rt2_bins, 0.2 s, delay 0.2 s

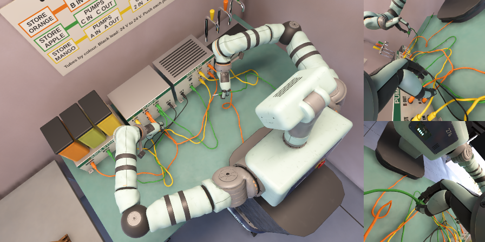R 384 -34 185, 5 8 -100, -80 60 1, 10, tips 13 27 104, 19 48 106, 4 50 105. L 449 295 148, 12 -1 -99, 1 100 -1, 39, tips 13 -14 105, 17 -65 105, 3 -65 105. Base. Camera 45 357 1104, 36 -17 -92, -64 -76 -10

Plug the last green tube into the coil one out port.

0 141 135 129 127 127 99 255 128 128 128 128 128 128 128 128 128 128 128 128 128 128 128 132 128 128 128 128 128 128 128 128 128 128 128 128
